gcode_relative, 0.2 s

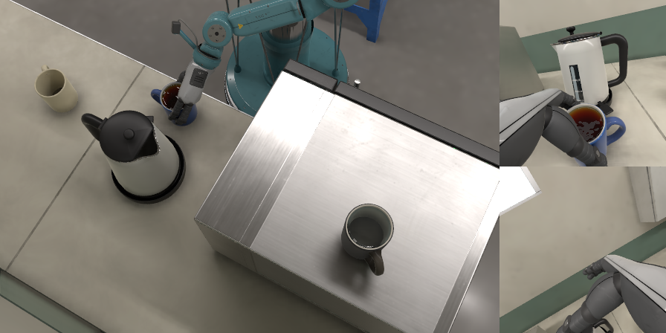R 504 -187 585, 45 81 -39, 85 -52 -11, 96, tips 15 -12 123, 21 106 124, 4 106 125. L 494 -40 71, 20 -46 -87, -92 -40 0, 79, tips 15 3 125, 21 -90 126, 4 -91 126. Camera 904 479 1312, -26 -21 -94, -48 87 -6

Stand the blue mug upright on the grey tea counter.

T2 G91 G1 X0.1 Y0.1 Z0.3 A0.0 B0.0 C0.0 S78.9
T2 M100 (thumb) 0.3 2.2 0.3
T2 M100 (index) 0.2 -2.3 0.4
T2 M100 (middle) 0.0 -2.0 0.0
